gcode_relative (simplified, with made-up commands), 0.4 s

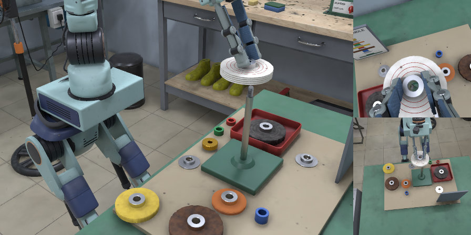R 567 -11 320, 50 -1 -87, -1 -100 0, 34. Base. Camera 922 -691 630, -53 67 -53, 78 62 0

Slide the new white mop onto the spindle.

G91 G1 X5.3 Y13.1 Z-25.8 A0.0 B0.0 C0.0 S0.0
